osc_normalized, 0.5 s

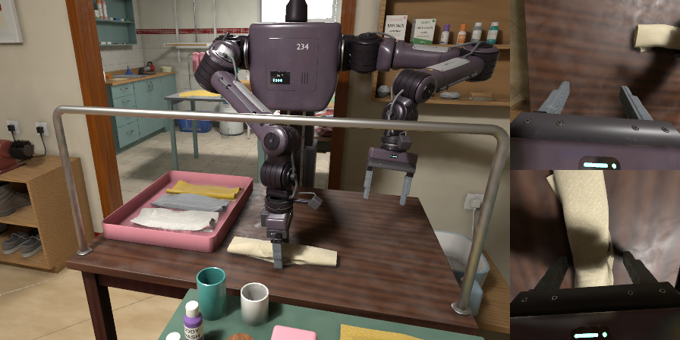R 533 49 15, 0 7 -100, 100 0 0, 87. L 405 290 133, 25 -8 -96, -2 -100 8, 79. Base. Camera 1268 158 510, -91 -22 -35, -23 97 0

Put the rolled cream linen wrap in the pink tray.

[0.001, 0.003, -0.016, 0.000, 0.000, 0.000, -0.57, 0.000, 0.000, 0.000, 0.000, 0.000, 0.000, -0.43, 0.000, 0.000, 0.000]
